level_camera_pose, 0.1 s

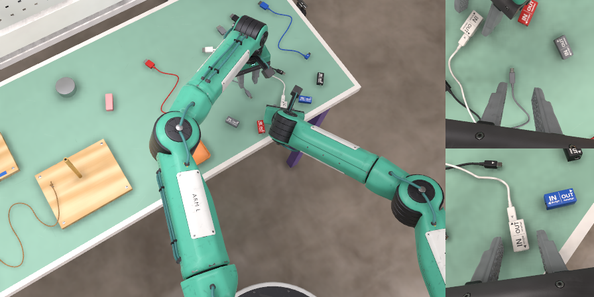R 233 1294 604, 13 78 61, 98 -2 -20, 44. L 118 1212 657, 6 99 -13, -93 0 -37, 33. Camera 2162, 3 94 34, 100 -4 0
R558823401513578561598498480044 L530803414506599487407500463033

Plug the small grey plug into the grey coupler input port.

R558823401513578561598498481044 L529803414506599487408500461033
